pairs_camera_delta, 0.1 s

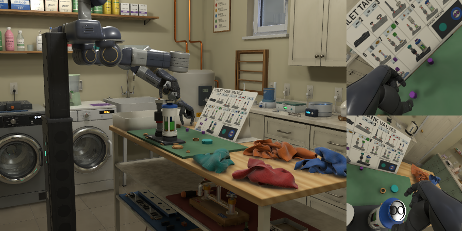R -18 -103 1988, 1 99 15, 100 0 -7, 50, tips 15 2 125, 15 90 125, 7 44 74, -10 40 66, -21 39 59. L 83 41 2312, 0 99 14, -96 5 -29, 21, tips 15 -21 124, 15 -72 125, 6 -43 74, -10 -40 66, -22 -39 60. Base. Camera 451, 0 -99 -15

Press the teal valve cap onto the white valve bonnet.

R: position x=+23 y=-29 z=-6 rotation rx=-0.1 ry=-5.4 rz=-0.8 grip=-1 thumb thumb_x=+0 thumb_y=+0 thumb_z=+0 index index_x=+0 index_y=+0 index_z=+0 middle middle_x=+0 middle_y=+0 middle_z=+0 ring ring_x=+0 ring_y=+0 ring_z=+0 little little_x=+0 little_y=+0 little_z=+0 | L: position x=+0 y=+0 z=+0 thumb thumb_x=+0 thumb_y=+0 thumb_z=+0 index index_x=+0 index_y=+0 index_z=+0 middle middle_x=+0 middle_y=+0 middle_z=+0 ring ring_x=+0 ring_y=+0 ring_z=+0 little little_x=+0 little_y=+0 little_z=+0
